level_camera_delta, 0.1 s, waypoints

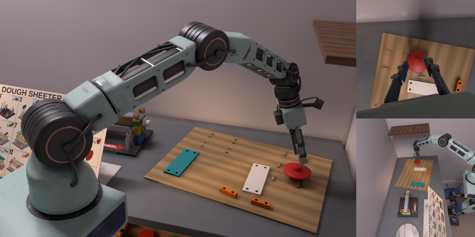R 406 598 995, 33 94 0, -1 0 -100, 49. Base. Camera 1509, 1 44 90, 100 -2 0

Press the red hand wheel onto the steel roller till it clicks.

R500501501501500501500 B500500501
